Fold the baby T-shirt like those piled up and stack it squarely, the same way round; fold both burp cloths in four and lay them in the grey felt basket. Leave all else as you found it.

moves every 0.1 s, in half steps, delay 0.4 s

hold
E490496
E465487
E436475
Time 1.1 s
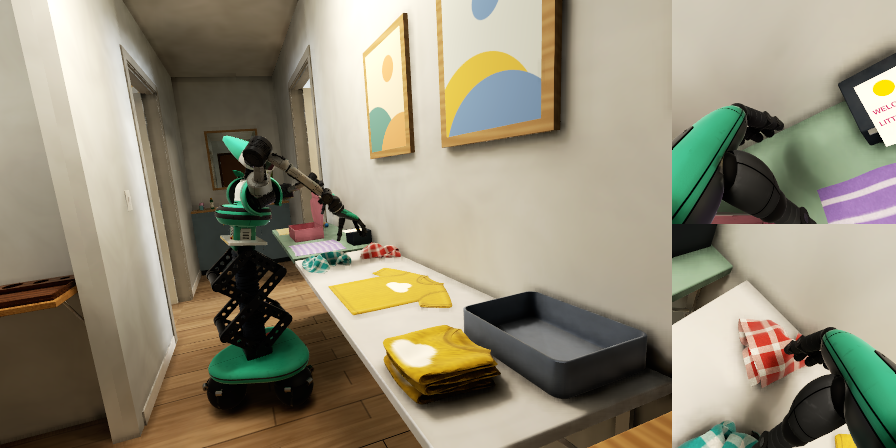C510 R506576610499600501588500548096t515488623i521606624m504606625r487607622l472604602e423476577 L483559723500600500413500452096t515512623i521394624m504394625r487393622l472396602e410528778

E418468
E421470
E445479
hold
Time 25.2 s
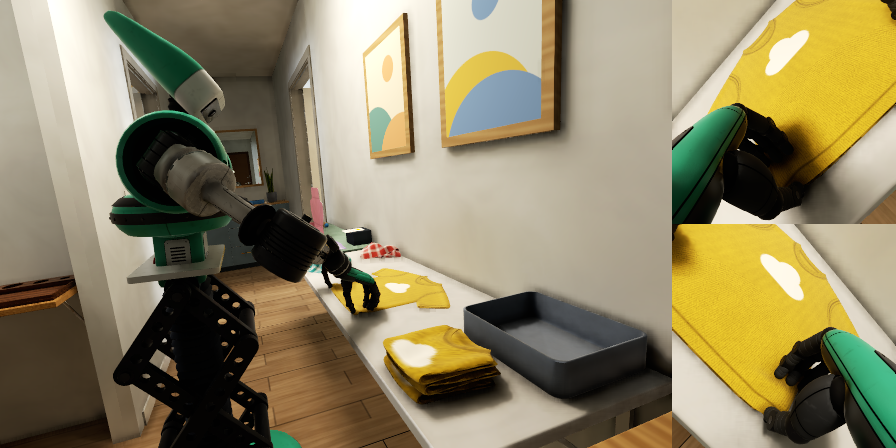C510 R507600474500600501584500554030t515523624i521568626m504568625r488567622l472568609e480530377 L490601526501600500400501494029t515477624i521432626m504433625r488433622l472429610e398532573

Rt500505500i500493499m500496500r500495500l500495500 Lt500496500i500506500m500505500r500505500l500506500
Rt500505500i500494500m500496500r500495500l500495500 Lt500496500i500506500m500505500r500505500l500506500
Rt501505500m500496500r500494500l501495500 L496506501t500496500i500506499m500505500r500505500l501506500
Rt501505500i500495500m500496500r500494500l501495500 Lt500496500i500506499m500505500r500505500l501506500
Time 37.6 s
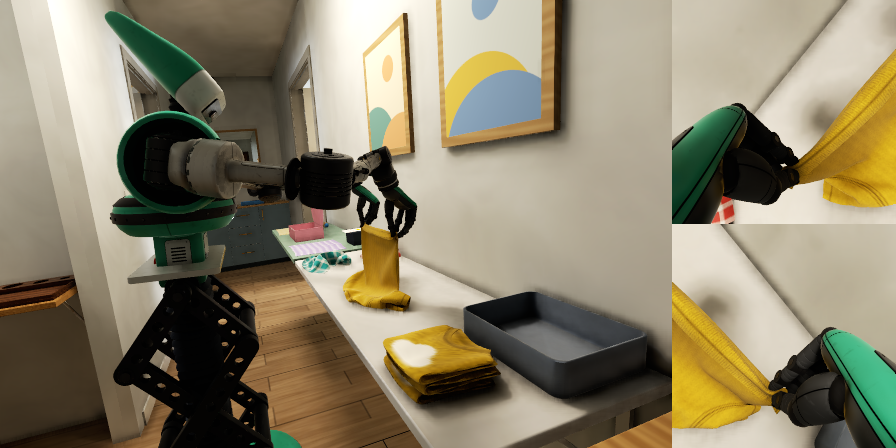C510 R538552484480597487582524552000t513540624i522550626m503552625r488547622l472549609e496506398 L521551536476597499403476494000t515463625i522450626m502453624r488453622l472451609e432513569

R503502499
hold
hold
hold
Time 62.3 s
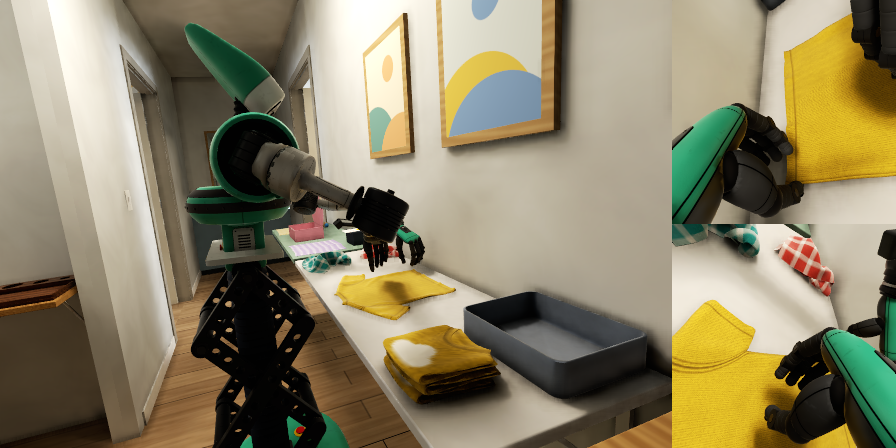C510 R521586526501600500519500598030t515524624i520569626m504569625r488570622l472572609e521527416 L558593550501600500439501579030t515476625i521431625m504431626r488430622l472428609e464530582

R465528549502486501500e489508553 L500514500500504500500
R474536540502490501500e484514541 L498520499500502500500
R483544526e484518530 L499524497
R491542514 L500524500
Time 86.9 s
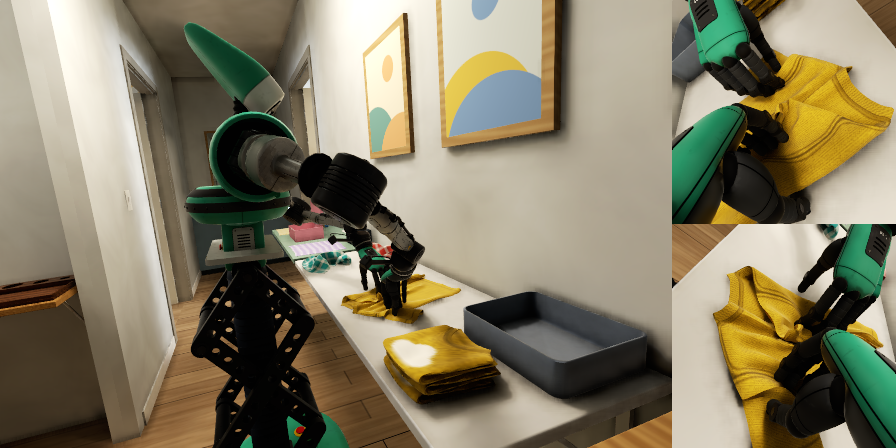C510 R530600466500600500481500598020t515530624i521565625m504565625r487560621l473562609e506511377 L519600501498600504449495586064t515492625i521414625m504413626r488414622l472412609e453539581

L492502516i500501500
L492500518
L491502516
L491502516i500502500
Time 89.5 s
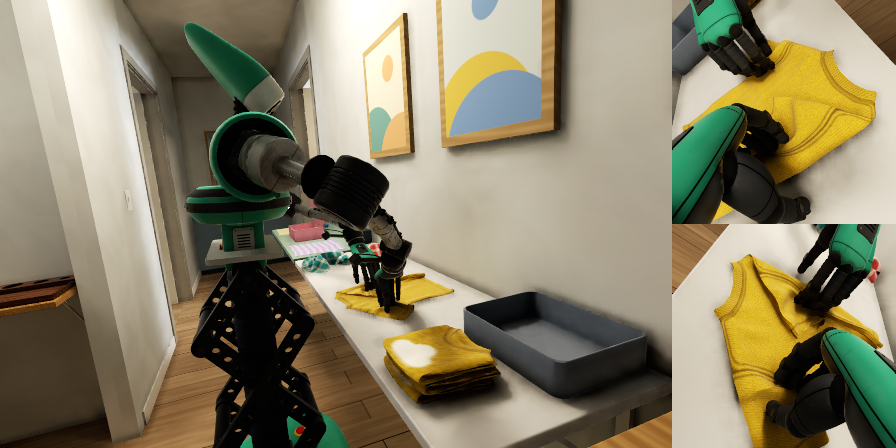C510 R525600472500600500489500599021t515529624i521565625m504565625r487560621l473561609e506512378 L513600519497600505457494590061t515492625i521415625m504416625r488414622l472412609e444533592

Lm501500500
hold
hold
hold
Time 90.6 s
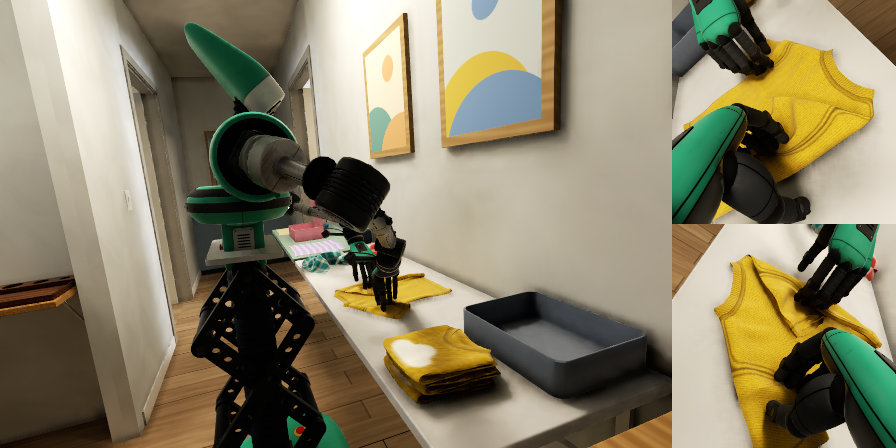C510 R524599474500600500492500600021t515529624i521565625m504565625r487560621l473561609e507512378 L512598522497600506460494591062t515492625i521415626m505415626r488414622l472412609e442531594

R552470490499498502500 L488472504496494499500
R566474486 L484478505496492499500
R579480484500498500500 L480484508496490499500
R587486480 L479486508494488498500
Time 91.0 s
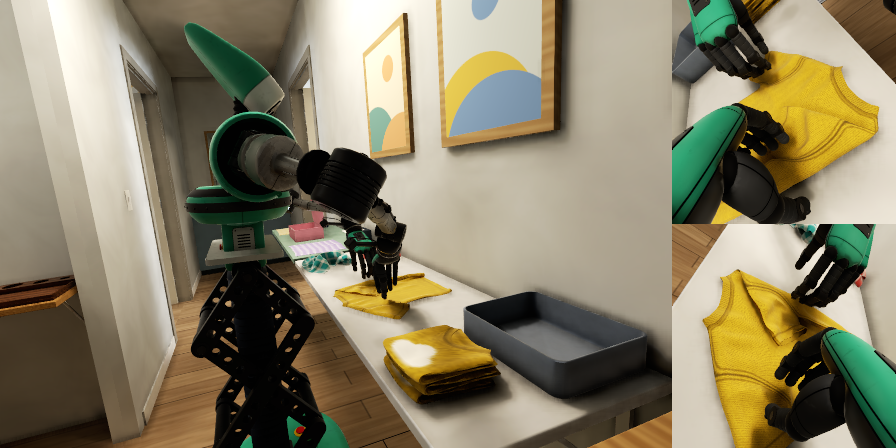C510 R525589474500600500493500600028t515525624i521568625m504569626r487569621l472570609e505508376 L511589522498600505459494591062t515492625i521415625m504415625r488414622l472412609e442527596

R579490484500498500500 L481492506494490498500
R561494487 L484496505496494499500
R534498492 L491498503498496499500
hold
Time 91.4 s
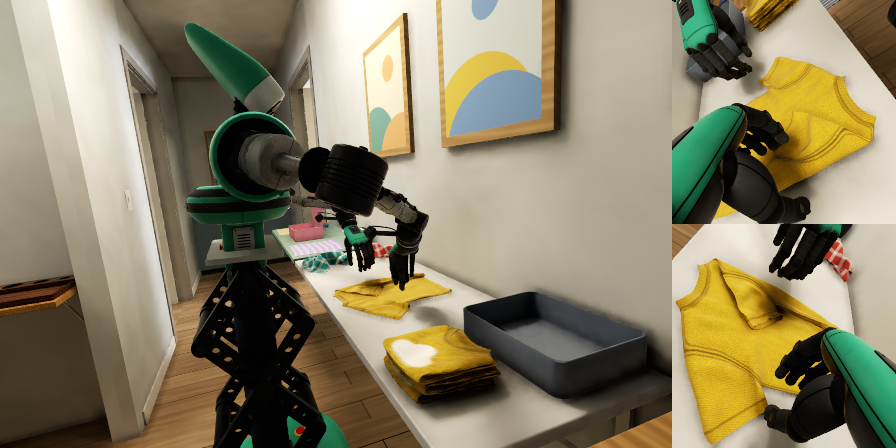C510 R539584471500600500491500600030t515524624i521569625m504569626r487570621l472571609e507507377 L508584523499600503454497589062t515492625i521415625m504415626r488414622l472412609e437524599

hold
hold
R509502511 L506500487500498500500t500495500i500506500m500506500r500505500l501506500
R520502523e520502523 L513500473t500489500i500512500m500511500r500511500l501511500
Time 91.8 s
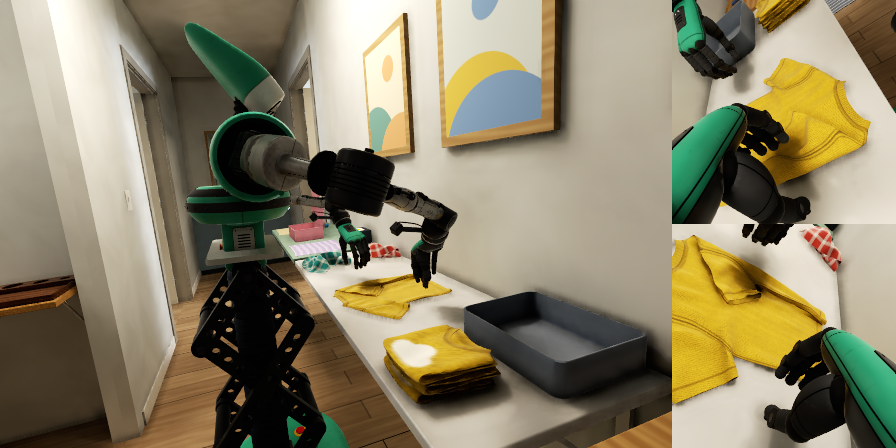C510 R552582468499600500490500600030t515524624i521569625m504569626r487570621l472571609e510508381 L505582524500600500449500586062t515492625i521415625m504415626r488414622l472412609e432522601

R530504535 L522502459500496500500t500489500i500512500m500512500r500512500l500511500
R538504544 L528502448502494501500t500489500i500510500r500511500l500509500
R540506545 L528502442500492500500t500497500i500504500m500506500r500506500l500504500
R537504542499500497500 L528500442500492500500t500497500i500503500l500503500
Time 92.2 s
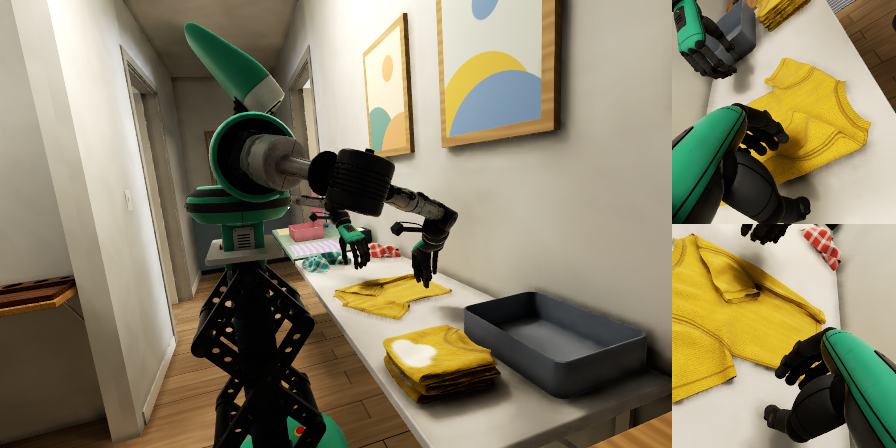C510 R553583469500600500490500600030t515524624i521569625m504569626r487570621l472571609e511509381 L505583523500600500448500586060t515491625i521416625m504416626r488415622l472414609e432523600

R531504540 L526502441500494500500t500500499i500501500m500501500
R526504536501500498500 L528502440500494500500t500491498i500505499m500502499
R522506528 L528502442t500498500i500501500m500501500
R520508523 L528502442501496498500t500495500i500502500m500502500e545520460
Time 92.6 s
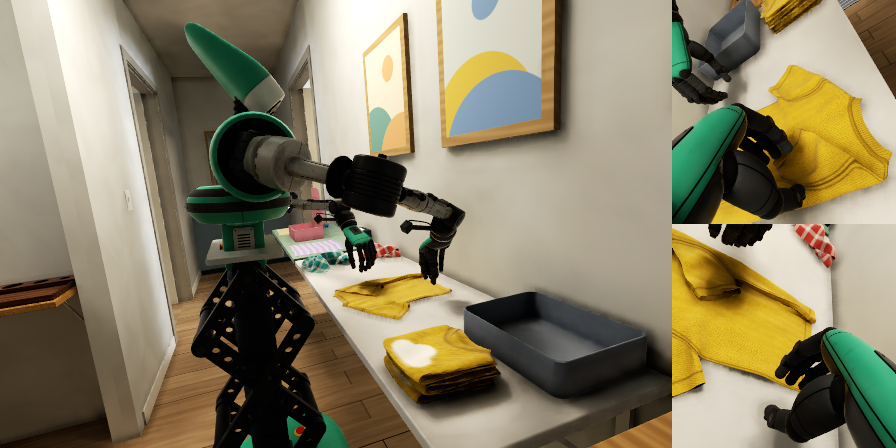C510 R561584477499600500490500600030t515524624i521569625m504569626r487570621l472571609e517511391 L511583513500600500445500583035t515479625i521430625m504428626r488429622l473427609e441530594

R514506521 L529504438501494498500t501489498i500505499m500504499
R512504521 L530504436500494500500t500501501i500498501m500499500
R511504518 L530502436498494499500i500497501
R510506516e508498520 L530502436499496497500
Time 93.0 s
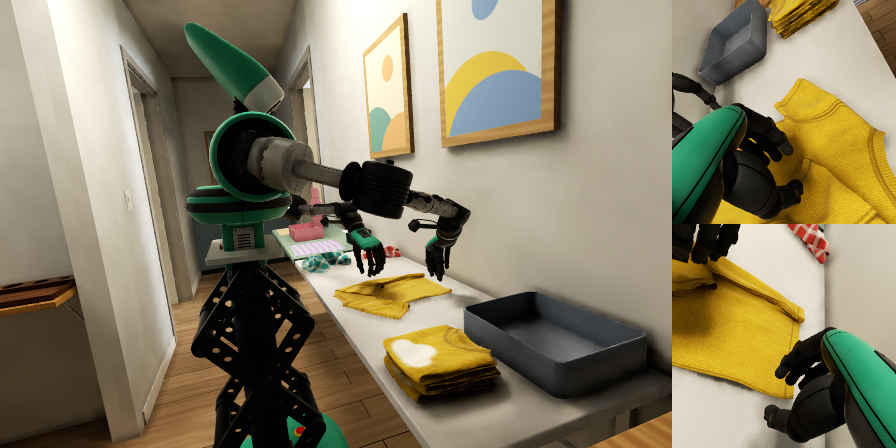C510 R567585485500600500490500600030t515524624i521569625m504569626r487570621l472571609e521513400 L517584500499600500441499581027t515474623i521433625m504431625r488430622l472428609e451536585

R510506516 L530504436501496498500t500503500
R510506516 L529506438500494500500
R506508513 L526508441
R505510510 L524510447499496497500
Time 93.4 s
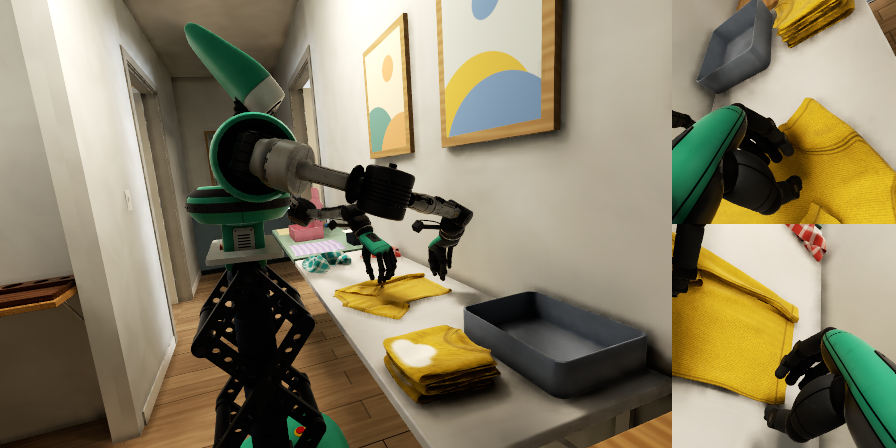C510 R570586490500600500490500600030t515524624i521569625m504569626r487570621l472571609e523515405 L523585486499600500438499578026t515472624i521432626m504431625r488430622l472428609e461541574

R504514508 L522514452499496497500
R504518508 L518520459501496498500
R503530505 L514536471
R501542503 L509552480500498500500
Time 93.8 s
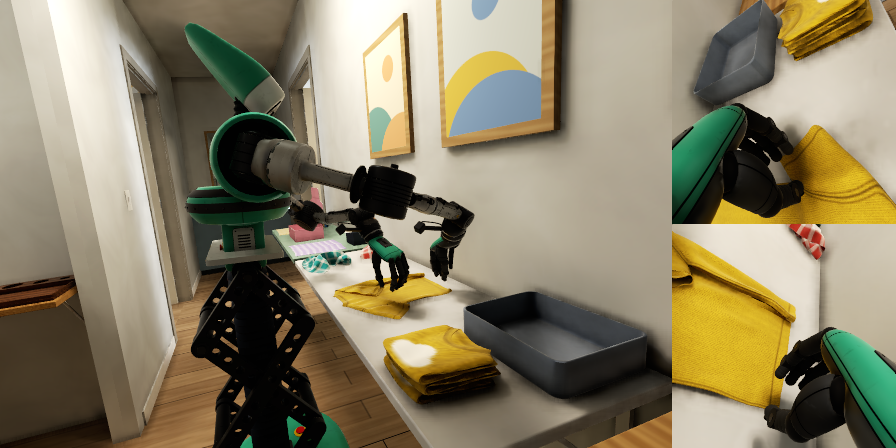C510 R572588493500600500490500600030t515524624i521569625m504569626r487570621l472571609e524515409 L530586473498600500435499576030t515475624i521431626m504430625r488430622l472428609e468543562

R500542500 L503550491
R500532500 L501536498
R498516499 L500518500499500497500
R498504499 L498506499
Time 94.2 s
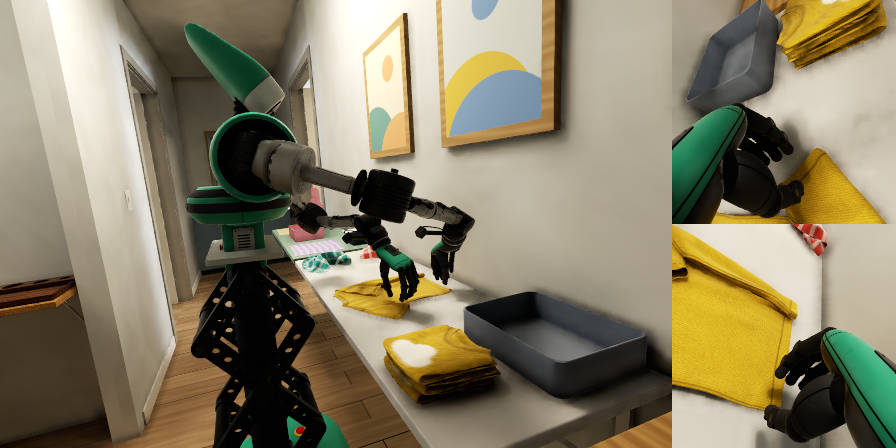C510 R573593494500600500490500600030t515524624i521569625m504569626r487570621l472571609e524518412 L534592464499600501433499575030t515475624i521431626m504430625r488430622l472428609e471544552

hold
R500500500
hold
R500502500 L500502500
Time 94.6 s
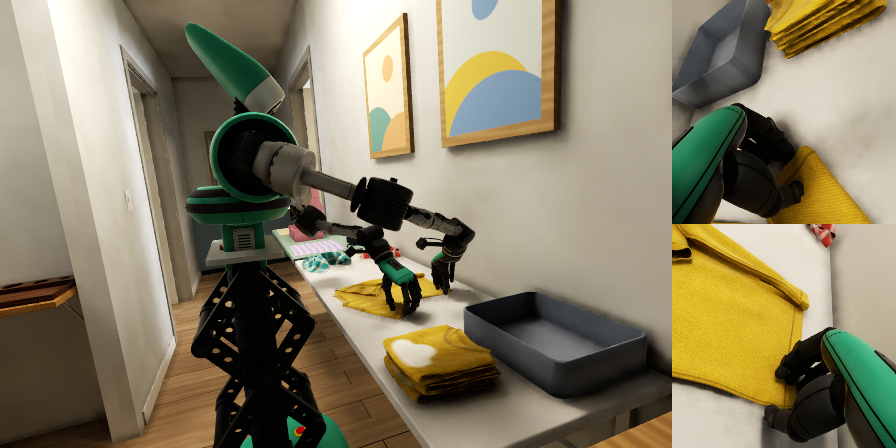C510 R573600494500600500490500600030t515524624i521569625m504569626r487570621l472571609e524521415 L535600462499600500433499574030t515475624i521431626m504430625r488430622l472428609e470546549

R500504500 L500504500
R500506500 L500506500
R500506500 L500506500
R500508500m499500500 L500506500
L499508502
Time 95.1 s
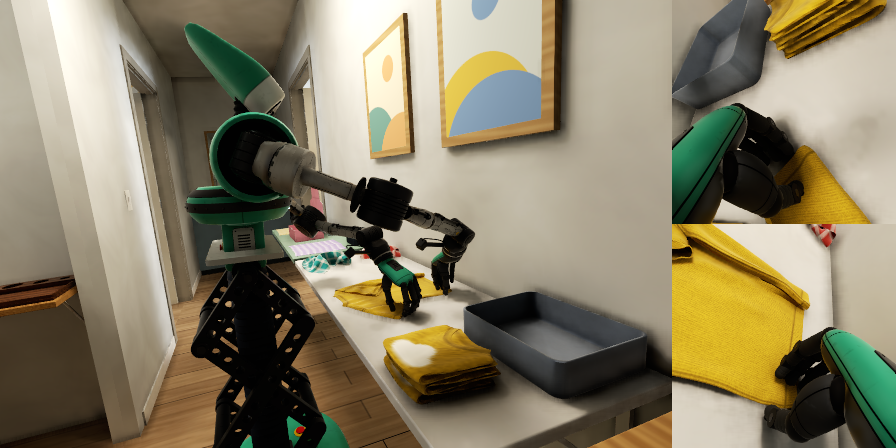C510 R573600494500600500490500600030t515524624i521569625m504569626r487570621l472571609e523522415 L534600462500600500433500574030t515475624i521431626m504430625r488430622l472428609e470547549

hold
R501506498i501502501m500501500
hold
Rm500502501
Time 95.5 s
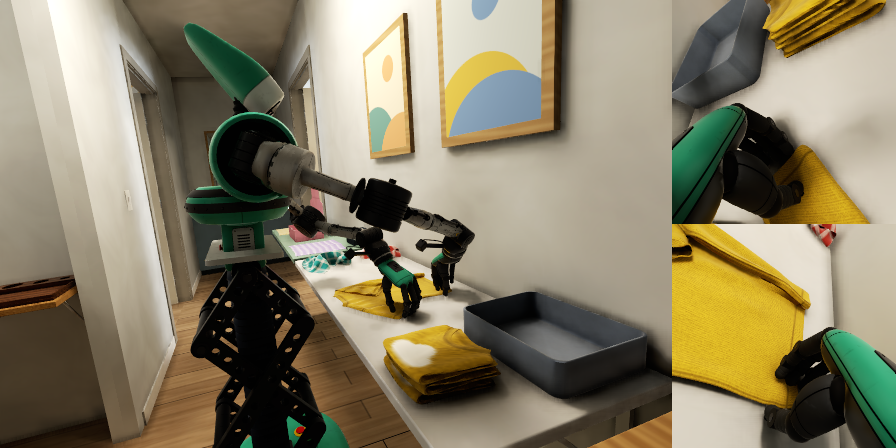C510 R573601495500600500490500600029t515524624i521568625m504569625r487570621l472571609e523522416 L534601462500600500433500574030t515476624i521431626m504430625r488430622l472428609e470547549

hold
Ri500502501 Lt500501501
Rt500503500i500498500m500498500r500498500l500497500 Lt500498501i500504500m500503500r500504500l500503500
Rt500505500i500495500m500495500r500496500l500495500 Lt500496500i500506500m500505500r500506500l500505500
Ri500494500r500496500 Lt500494500i500506500m500505500r500506500l500505500
Rt500504500i500495500m500495500r500496500l500495500 L502506501t500494500i500507500m500505500r500506500l500505500
Rt500504500i500495500m500495500r500496500l500495500 Lt500494500i500507500m500505500r500506500l500506500
Rt500504500i500495500m500495500r500496500 Lt501494500i500507500m500505500r500506500l500506500
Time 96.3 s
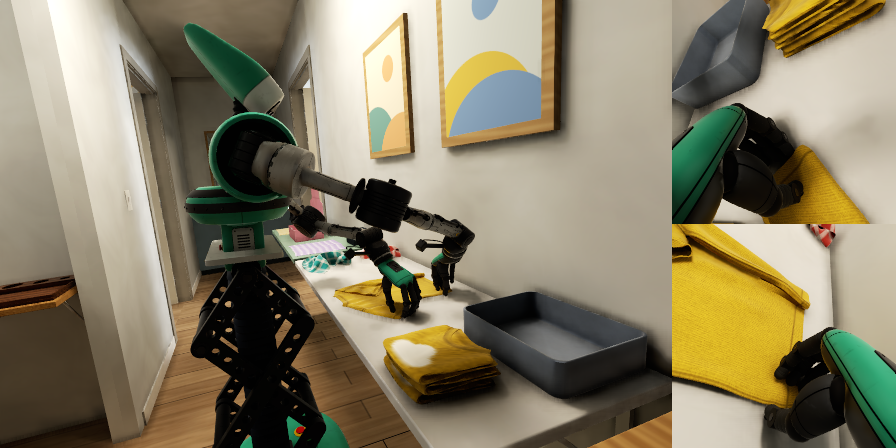C510 R573601495500600500491500600027t515525624i521568625m504568625r487569621l472570609e523522416 L534601462500600500433500574028t515475625i521433626m504432625r488432622l472430609e470547549

Rt500504500i500495500m500495500r500496500l500496500 Lt501494500i500507500m500505500r500506499l500506500
Rt500504500i500495500m500495500r500496500l500496500 Lt501494500i500507500m500505500r500506499l500506500
Rt500504500i500495500m500496500r500496500l500496500 Lt501493500i500508499m500506500r500506500l500506500
Rt500504500i500495500m500495500r500496500l500496500 Lt500493499i500507498m500506500l501506500
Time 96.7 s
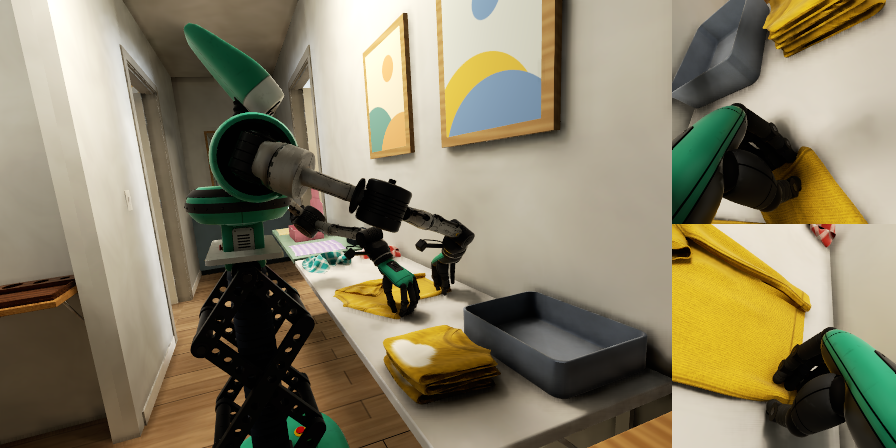C510 R573601495500600500491500600015t515531624i521561625m504562625r487563621l472563609e523522416 L534601462500600500433500574015t514469625i521442626m504439625r488440622l472437610e470547549

Rt500505500i500495500m500495500r500495500l500496500 Lt500493499m500506499r500505500l501506500
Rt500505500i500494499m500495500r500495500l500495500 L499508502t500496499i500502499m500506499r500506500l500506500
Rt500506500i500494499m500495500r500495500l500495500 Lm500506500
Rt500508500i500498500m500495500r500495500l501495500 Lt502482494i499510496m501503498
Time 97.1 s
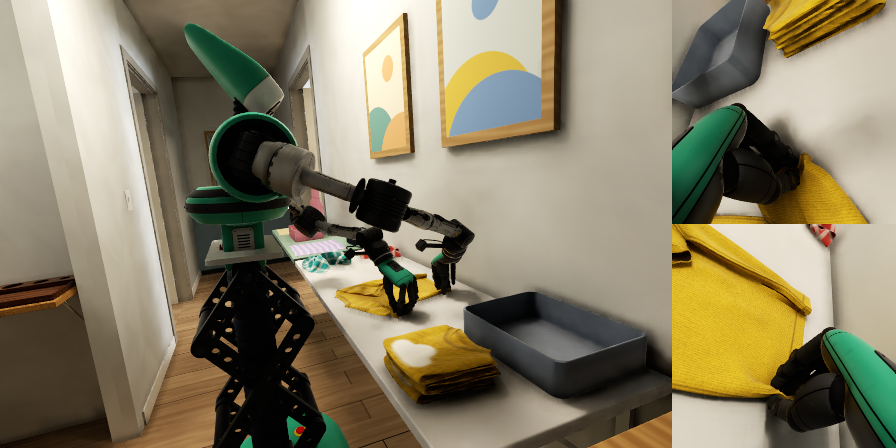C510 R573601495500600500491500600005t515535624i521555626m504556625r487558621l472558609e523522416 L534601462500600500433500574002t515464625i521449626m504445626r487447622l472444610e470547549

Rt501511497i499494498m500498499r500494500l501496500 Lt504468486i498517492m501506496
Rt503527489i498486494m501493496 Lt506457477i496522489m501509494
Rt505541479i498478490m501489494
R501508498t506545475i498476488m501488493l500499500 L502506501i497523488
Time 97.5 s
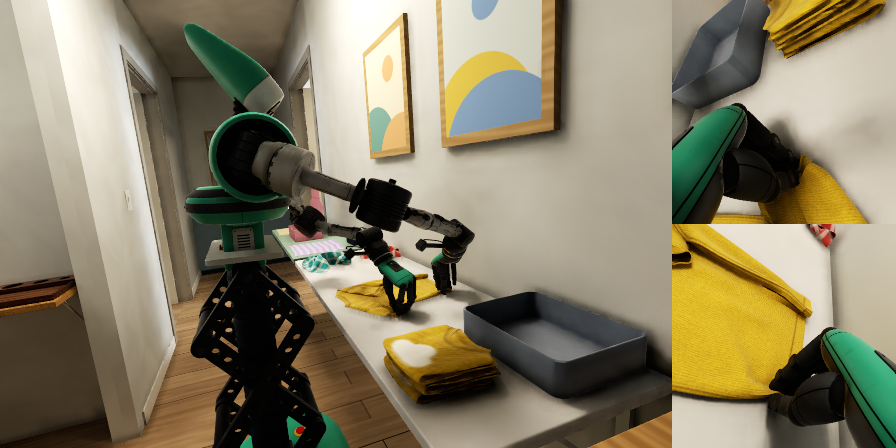C510 R573600495500600500491500600000t515536626i521552626m504551626r487552621l472553609e523522416 L534601462500600500433500574000t514464625i521451625m504451626r487453622l472451610e470547549

Rt507544476m501489494
Lt507461478
hold
L501506503
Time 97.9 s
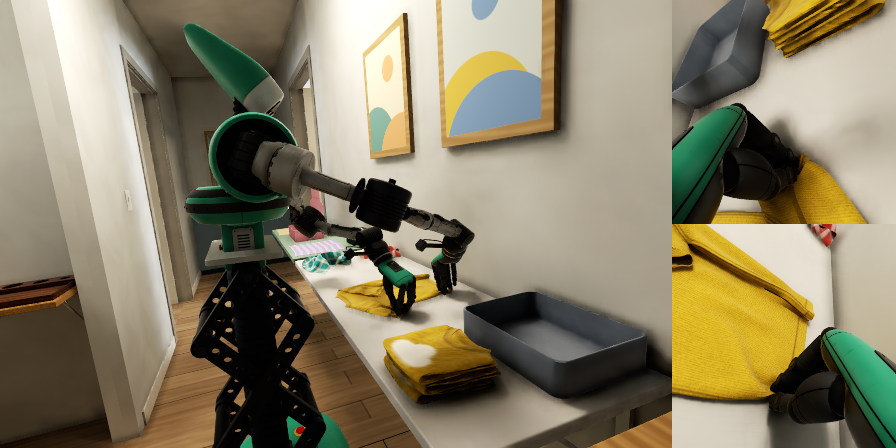C510 R573601495500600500490500600000t514537626i520550625m503549625r487547621l473549609e523522416 L534601462500600500433500574000t514459624i522450625m502451625r487453622l472451610e470547549

R498506499
hold
Ri496478489 L501508503
hold
R498508499
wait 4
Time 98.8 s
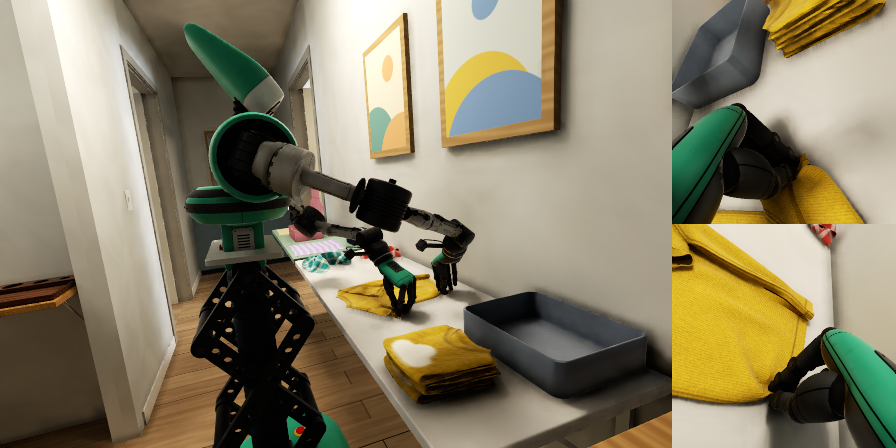C510 R573601494500600500491500600000t515538626i522549625m508549625r487547621l473549609e523522416 L534601462500600500433500574000t513458624i522450626m502451625r487453622l472451610e470547549

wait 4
R498498499498498499500 L499494504500502500500
R497490501496498501500 L497482508498506499500
R499484504494498500500 L498470512495508496500
R498482506492498499500 L494464517496510494500
R498482506492498499500 L492466518496512494500
R498484506492498499500 L491470520493514496500
R497488508492496499500 L492476523492514497500
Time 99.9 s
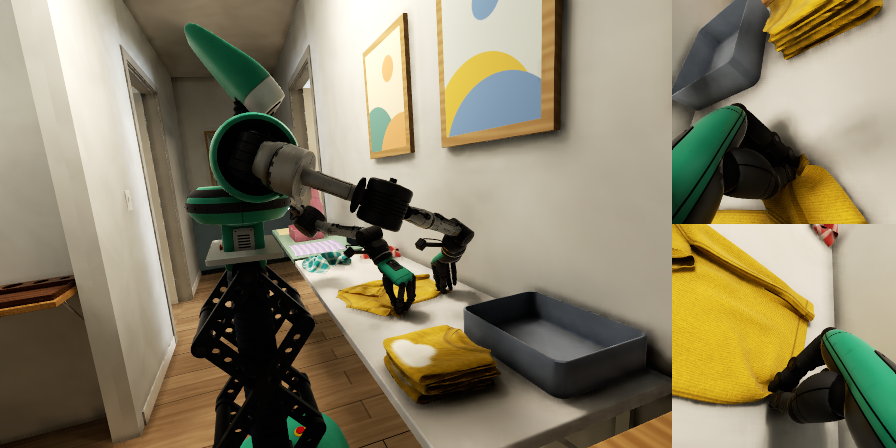C510 R573600494500600499490502599000t515538626i522549625m508550625r487547621l473549609e524521415 L534599463500600499434501576000t513457624i522450626m502451625r487453622l472451610e470547551

R497490508492496499500 L494478525493512496500
R497492508494498500500 L491480528495512496500
R497492509494498500500 L487482532494512498500
R496494511492498497500 L487484534492512497500
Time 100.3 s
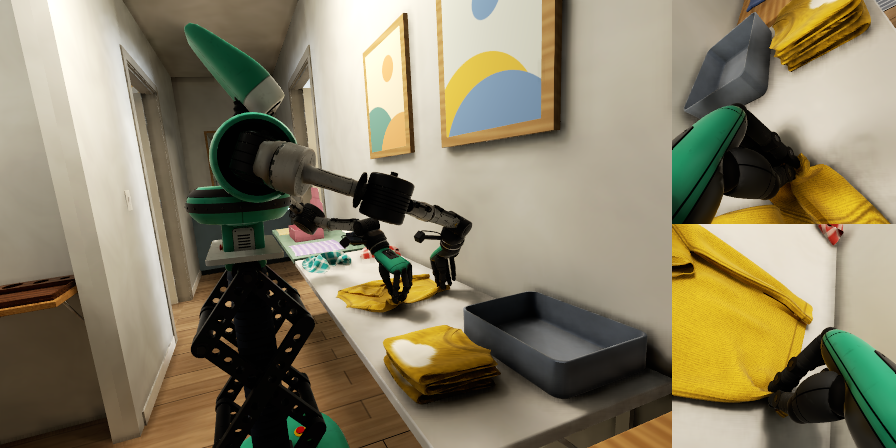C510 R572596495501600493488508599000t515538625i522549625m508550625r487547621l473549609e525519417 L533592467504600495442507581000t513457624i522450626m502451625r487453622l472451610e469545558

R496494511492498497500 L486486537492512497500
R496496511492498499500 L486490537492514497500
R499496510492498499500 L486494535492514497500
R496498511492496497500 L488498536493512496500
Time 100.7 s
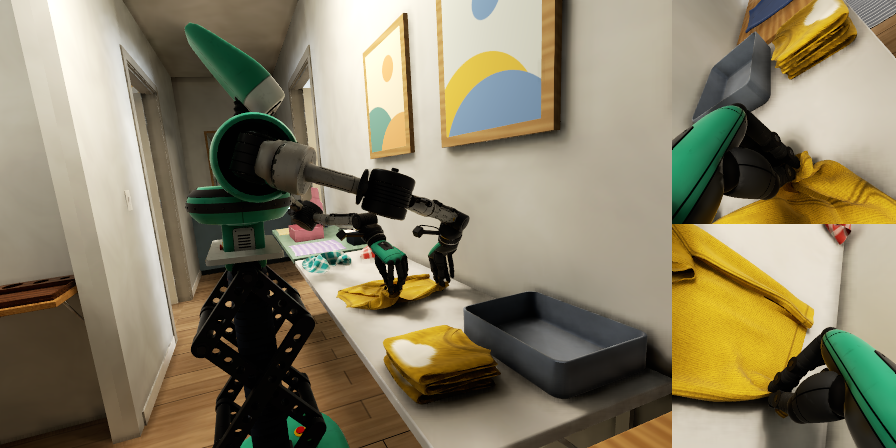C510 R572594497501599487486513598000t515538625i522549625m508550625r487547621l473549609e526517419 L531588473506599490450512586000t513457624i522450626m502451625r487453622l472451610e466543566

R496500511491496497500 L488502536492514497500
R496504513488498498500 L486508535491516497500
R497504516488498498500 L488514536489514496500
R497504516488496498500 L489518534486514498500
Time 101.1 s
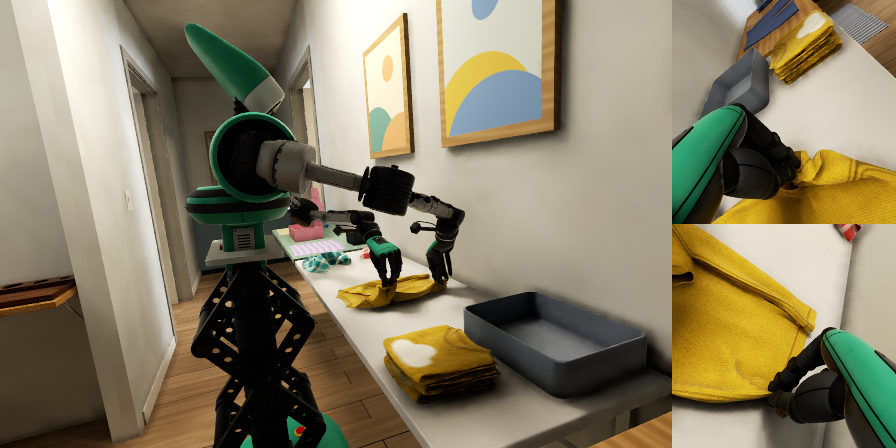C510 R571593499503598481484519597000t515539625i522549625m508550625r487547621l473549609e527515423 L528585480508598483459518589000t513457624i522450626m502451625r487453622l472451610e462540574

R496506513486496498500 L489518534486516498500
R496508513487496496500 L489522532489516496500
R496508513487496496500 L491524528489516496500
R496510511488496498500 L491528527488516498500
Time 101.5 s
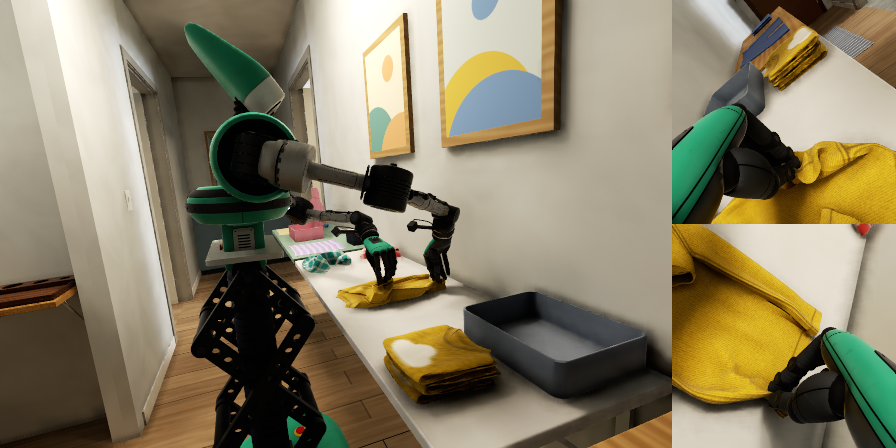C510 R570594502505596474482527595000t515539625i522549625m508550625r487547621l473549609e528515429 L525587488509597476469526592000t513457624i522450626m502450625r487453622l472451610e456539580

R498510512489496496500 L492530523488514498500m503511494
R497510509491496497500 L494524517490512499500
R498506506492496497500 L496518511494510500500
R499504502 L496510505
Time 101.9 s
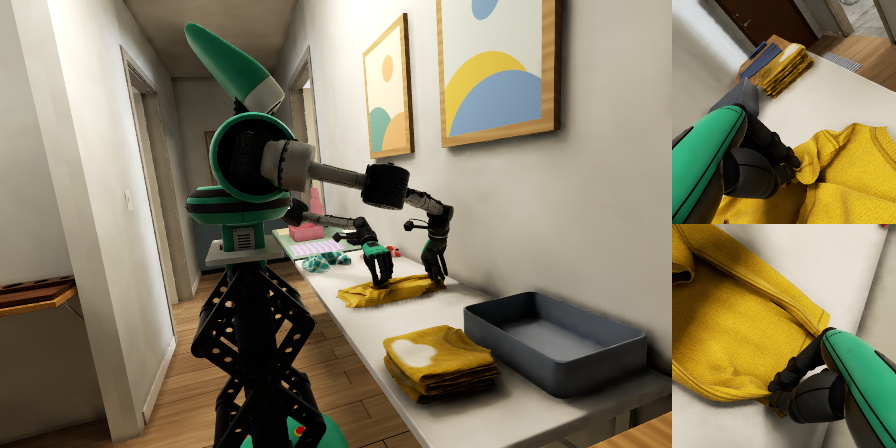C510 R569596504508593464480537591000t515539625i522549625m508550625r487547621l473549609e527514436 L523591494507593465481536591000t513456623i522450626m502450625r487453622l472451610e451541582

hold
hold
hold
hold
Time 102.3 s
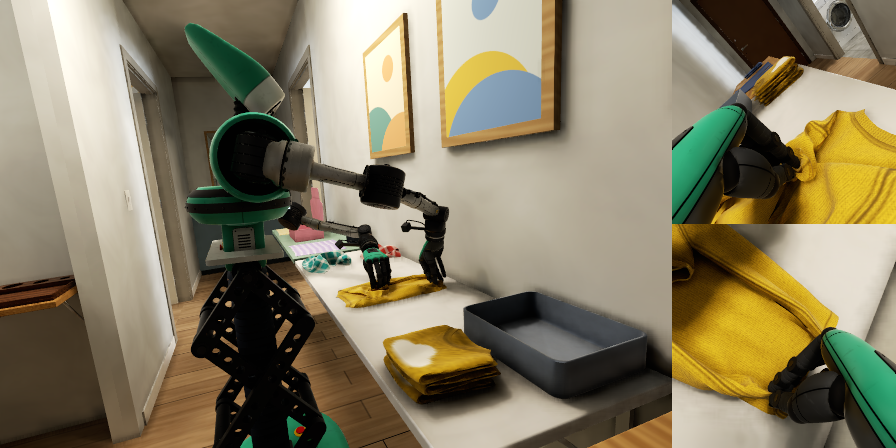C510 R569598506510590458478544587000t515539625i522549625m508550625r487547621l473549609e526515443 L521596498504590457490543590000t513456623i522450626m503449625r487453622l472451610e449544579

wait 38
R499500502 L501500503498500499500
R499500504498500499500 L500500506498502499500
R498500506 L497498509496504499500
R497498508498500499500 L496498513496504499500
R497498508496500499500 L496500513496504499500
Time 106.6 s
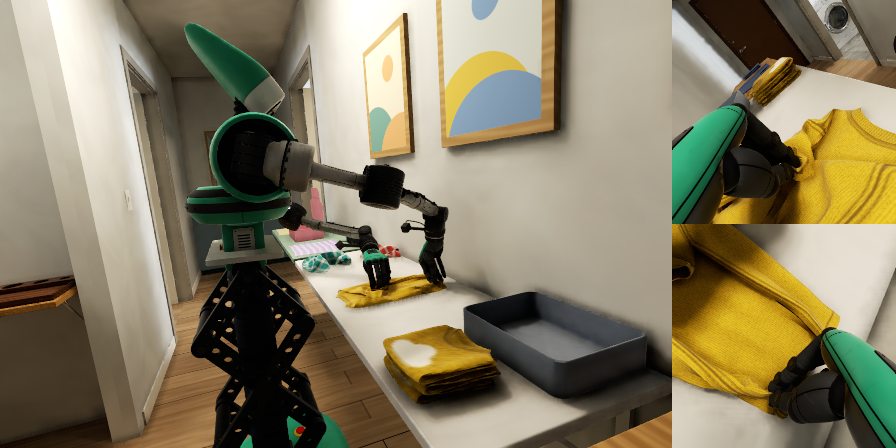C510 R569598506511590458478544587000t515539625i522549625m508550625r487547621l473549609e526515443 L521597498504590458490543590000t513455623i522449626m503449626r487453622l472451610e449544579

R499498508 L498498514496504499500
R499500508498500499500 L498498514498506499500
R497500508496500499500 L498500514497506501500
R497500508 L497500509496504501500
